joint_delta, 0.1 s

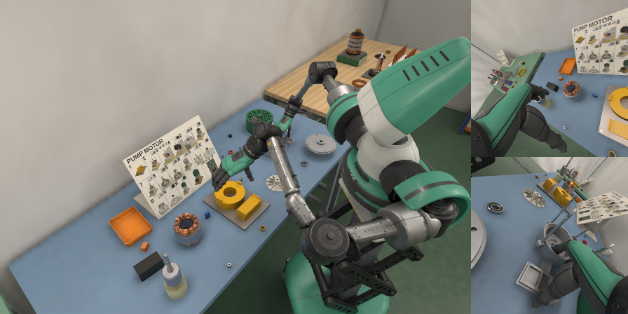R joints 0 102 -81 69 -150 -62 -148, 145 -633 20, 4 3 -100, 78 63 5, 96, tips 15 -11 123, 24 102 125, 6 104 125, -10 40 66, -21 39 60. L joints 92 12 -71 96 52 -101 73, 493 -66 346, 0 0 -100, -100 0 0, 96, tips 15 12 123, 21 -106 124, 4 -106 125, -13 -107 122, -28 -104 102. Torso joints 295. Base. Camera 571 611 1056, -10 -74 -66, -99 15 -3

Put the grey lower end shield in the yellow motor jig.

R500502498502502500498496t500508501i500503499m500495500r500500500l500500500 B500500500
